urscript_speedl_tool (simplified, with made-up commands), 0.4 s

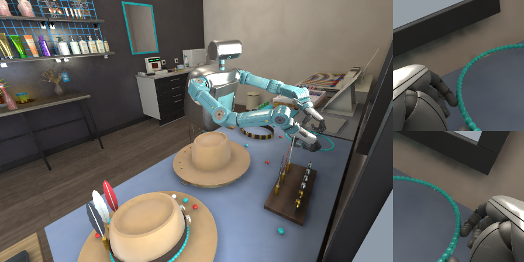R 474 464 703, 22 93 30, 77 2 -63, 21, tips 16 22 106, 17 72 108, 7 44 74. L 592 463 853, -25 93 -27, -77 -2 64, 20, tips 16 -22 106, 17 -71 108, 6 -43 74. Base. Camera 1320, -3 44 90, 100 6 0

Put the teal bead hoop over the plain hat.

right: speedl(in_tool([0.009, -0.002, -0.006, 0.00, 0.00, 0.00]), a=5)
right: rq_move(207)
right: set_thumb([0.004, 0.001, 0.001])
right: set_index([0.003, -0.004, -0.002])
right: set_middle([0.000, 0.000, 0.000])
left: speedl(in_tool([-0.001, 0.001, -0.011, 0.00, 0.00, 0.00]), a=5)
left: rq_move(204)
left: set_thumb([0.000, 0.000, 0.000])
left: set_index([0.000, 0.000, 0.000])
left: set_middle([0.000, 0.000, 0.000])
set_base([0.000, 0.000, 0.000])
